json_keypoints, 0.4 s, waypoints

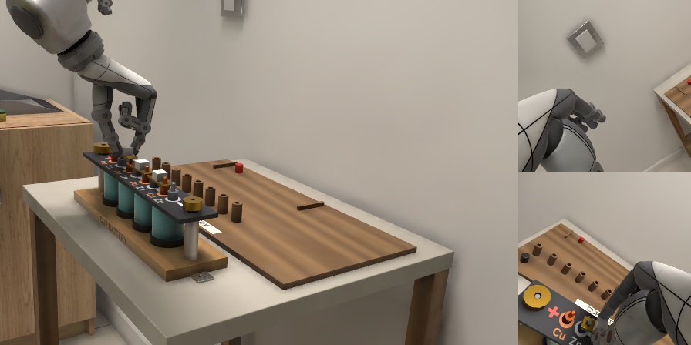R 471 -50 114, 3 0 -100, 100 -7 3, 1, tips 17 39 134, 17 65 135, 7 48 68, -11 46 61. L 539 342 305, 0 0 -100, -100 0 0, 104, tips 9 10 133, 25 -112 135, 6 -113 135, -11 -113 131. Base. Camera 111 -868 343, 58 76 -28, 81 -59 7
{"right": {"points": [467.7, -49.7, 234.2, 460.3, -49.1, 114.0, 481.6, -50.6, 114.5], "thumb": [16.7, 39.0, 134.1], "index": [17.4, 64.9, 135.1], "middle": [7.3, 48.2, 68.2], "ring": [-11.0, 46.3, 60.7]}, "left": {"points": [539.5, 342.6, 425.1, 477.4, 342.4, 305.2, 601.1, 342.4, 305.0], "thumb": [8.8, 10.0, 133.1], "index": [24.9, -112.4, 134.9], "middle": [6.5, -112.6, 135.3], "ring": [-11.3, -113.2, 131.3]}, "base": [0.0, 0.0, 0.000]}

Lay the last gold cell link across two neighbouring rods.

{"right": {"points": [468.1, -50.4, 223.2, 461.3, -49.9, 103.0, 481.3, -51.3, 103.5], "thumb": [19.5, 71.5, 119.3], "index": [23.1, 33.4, 120.1], "middle": [7.2, 47.7, 68.6], "ring": [-11.0, 46.3, 60.5]}, "left": {"points": [539.7, 342.5, 424.9, 477.6, 342.4, 305.1, 601.3, 342.5, 304.8]}}
